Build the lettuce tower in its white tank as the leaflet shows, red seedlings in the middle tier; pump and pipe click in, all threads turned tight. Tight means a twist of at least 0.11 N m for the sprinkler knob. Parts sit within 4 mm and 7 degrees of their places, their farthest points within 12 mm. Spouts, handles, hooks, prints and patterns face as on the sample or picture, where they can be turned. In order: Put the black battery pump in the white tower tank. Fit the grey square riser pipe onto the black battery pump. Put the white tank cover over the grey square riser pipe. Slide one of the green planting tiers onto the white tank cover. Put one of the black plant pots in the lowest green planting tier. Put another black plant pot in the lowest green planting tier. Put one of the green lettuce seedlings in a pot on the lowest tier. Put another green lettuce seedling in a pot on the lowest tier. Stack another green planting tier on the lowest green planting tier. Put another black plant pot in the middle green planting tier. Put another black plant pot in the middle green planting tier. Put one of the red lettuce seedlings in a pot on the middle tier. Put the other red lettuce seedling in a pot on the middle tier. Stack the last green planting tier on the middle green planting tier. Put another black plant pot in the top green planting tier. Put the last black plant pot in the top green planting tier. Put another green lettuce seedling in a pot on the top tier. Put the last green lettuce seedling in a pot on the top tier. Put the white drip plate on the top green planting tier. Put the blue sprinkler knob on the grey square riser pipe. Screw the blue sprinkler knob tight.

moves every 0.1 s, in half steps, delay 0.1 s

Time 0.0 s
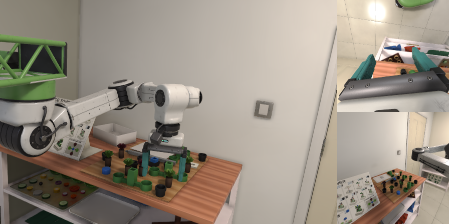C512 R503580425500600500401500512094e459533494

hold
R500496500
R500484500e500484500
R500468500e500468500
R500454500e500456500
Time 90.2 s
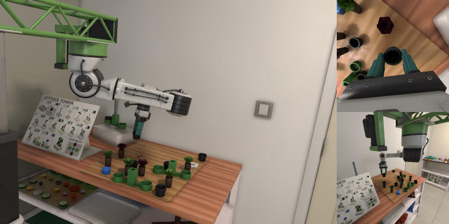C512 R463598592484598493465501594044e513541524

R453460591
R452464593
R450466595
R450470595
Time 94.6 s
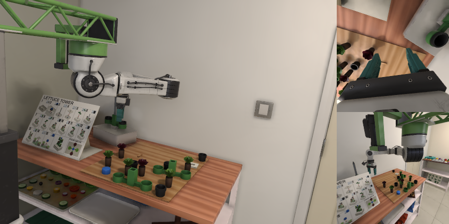C512 R438589604497600501497499600066e502531552

R499504384498528489500e522494459
R497508386495526489500e521500463
R497514386495526489500e514504470
R499520387496526488500
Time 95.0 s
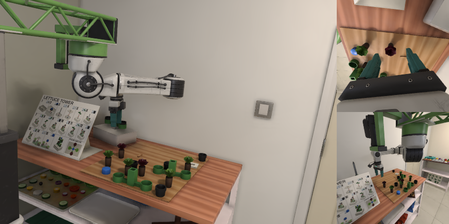C512 R438591580506600500517500599066e507529542

R499526387495526489500
R498536391494524491500
R499548404496522492500
R498558423496518492500
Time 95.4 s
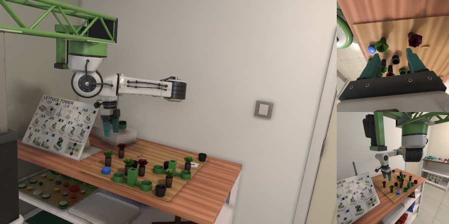C512 R438599554514599495536500593066e509533536

R497552452496512495500
R499540477
R500522493
hold
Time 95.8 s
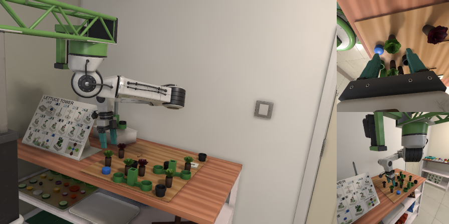C512 R438608547516599493541500591066e509540536

hold
hold
R500512500500502500497
R500528500500502500496
R500540500
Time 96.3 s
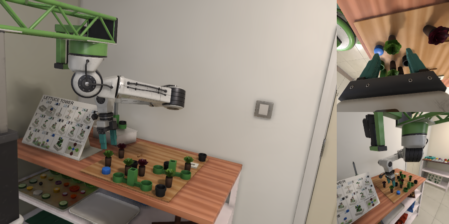C512 R438610548515599493542500591066e509541536

R500544500
R501538498500500500497e497528490
R501526498
R498514499500500500497
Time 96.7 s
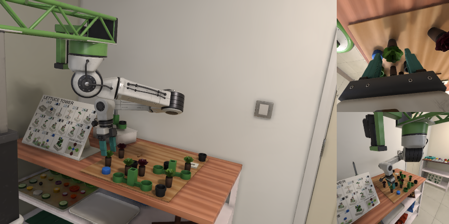C512 R438618548515599492542500591059e508546534

hold
R500500500500500500497
hold
R500498500500500500497
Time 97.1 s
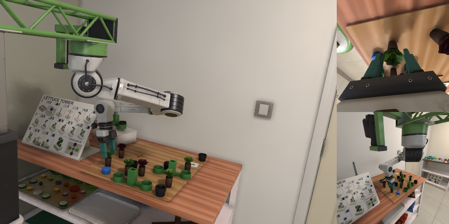C512 R438619547515598492542500591053e508547534

hold
R500496500
R500484500500500500497
R499468502
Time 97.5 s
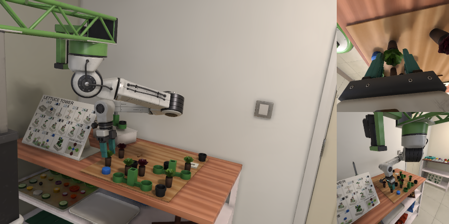C512 R438619547515598492542500591049e508546534

R500446507
R500426514
R499416536500500500497
R497414557500500500496
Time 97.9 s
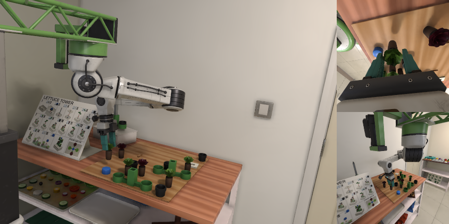C512 R438608549515599492542500591048e509540536

R496416571e487448535
R497420577e486450534
R497424581
R496426583e477414535
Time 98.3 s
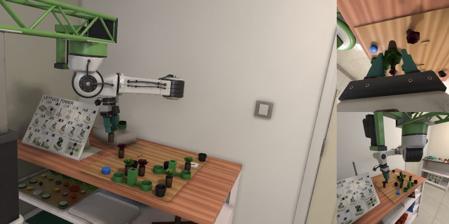C512 R437591563515599492542500591044e507528543

R494428584
R493430586
R492432587
R491432586e466444535
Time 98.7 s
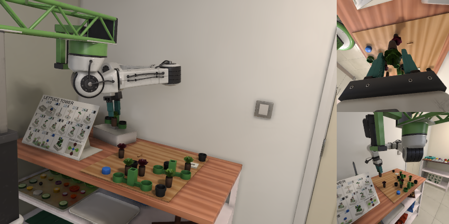C512 R436573583515599492542501591044e500512553

R491432586e461430531
R489434585
R488434587
R485434587
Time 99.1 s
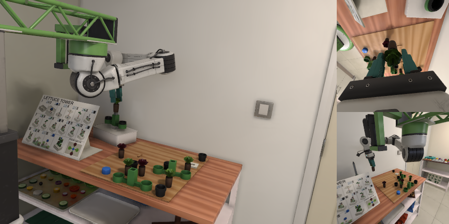C512 R434561599515598492542501591044e493502558

R485434587
R483436586
R481438587
R476440586
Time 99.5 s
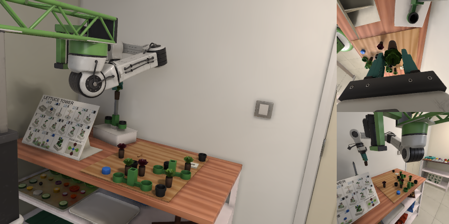C512 R430545620515599492542501591044e479495570

R472440588
R469442589
R467446589
R464456589
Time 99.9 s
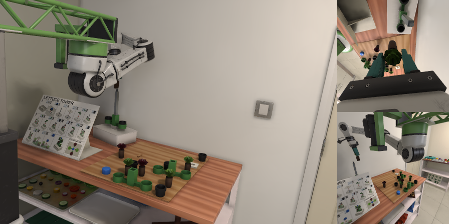C512 R424532639515599492542501591044e460491580

R461472580
R462488571
R465506563502500497500
R465536556
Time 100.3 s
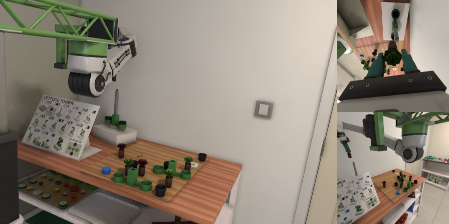C512 R416527656515599492542501591044e435492588

R469568547
R481594531
R490606517
R498610506
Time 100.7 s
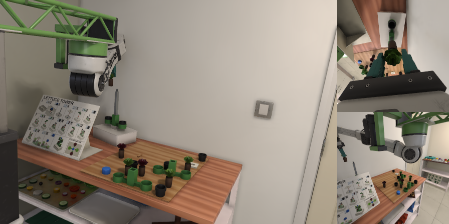C512 R410542664516598492542500591044e427503592

R499610502
R500610500
R500608500
R500604500
